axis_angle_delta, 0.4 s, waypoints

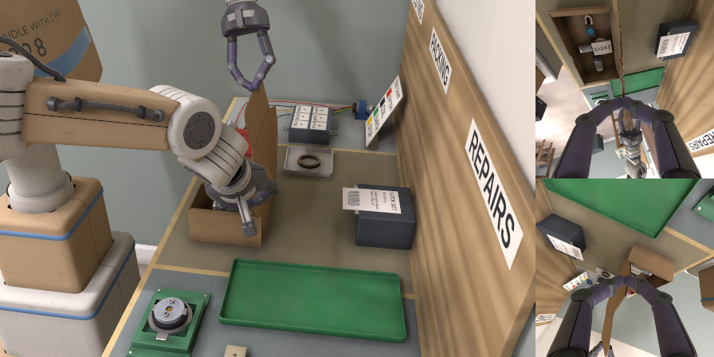R 468 -113 978, 9 64 -76, -92 -23 -30, 0, tips 0 -8 145, 0 6 146. L 436 103 1097, 22 -43 -88, 97 -1 25, 0, tips 0 2 144, 0 -7 145. Base. Camera 585 -768 1463, -11 83 -55, 99 14 1

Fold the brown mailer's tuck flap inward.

right position: 0.2 0.0 -0.1; thumb: 0.0 0.2 -0.1; index: 0.0 -0.3 -0.1
left position: -3.7 0.1 -4.0; rotation: 0.08 -1.00 0.00 5.2; thumb: 0.0 -0.3 -0.1; index: 0.0 0.7 -0.3
base: 0.0 0.0 0.0
